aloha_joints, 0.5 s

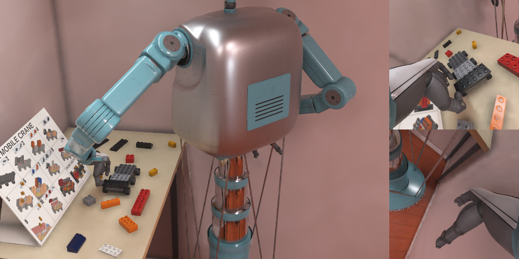R joints -51 14 -4 123 -2 -52 -10, 93 -275 -11, -28 -30 -91, 87 33 -38, 96, tips 15 -12 123, 21 106 124, 4 106 125. L joints -41 62 3 101 -78 35 112, 226 391 47, -7 -7 -99, -69 72 0, 25, tips 17 -19 106, 16 -75 108, 6 -44 74. Torso joints 435. Base. Camera -1142 999 982, 72 -53 -45, -59 -80 -1
[-0.717, 1.087, 0.047, 1.771, -1.357, 0.604, 1.954, 0.26, 0.017, -0.019, 0.106, 0.016, -0.075, 0.108, 0.006, -0.044, 0.074, -0.882, 0.250, -0.076, 2.143, -0.042, -0.912, -0.175, 1.00, 0.015, -0.012, 0.123, 0.021, 0.106, 0.124, 0.004, 0.106, 0.125, 0.435, 0.000, 0.000, 0.000]

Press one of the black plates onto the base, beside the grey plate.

[-0.821, 1.082, 0.065, 1.863, -1.448, 0.485, 2.000, 0.04, 0.018, -0.033, 0.106, 0.018, -0.060, 0.108, 0.006, -0.044, 0.073, -0.882, 0.250, -0.076, 2.143, -0.042, -0.912, -0.175, 1.00, 0.015, -0.012, 0.123, 0.021, 0.106, 0.124, 0.004, 0.106, 0.125, 0.435, 0.000, 0.000, 0.000]
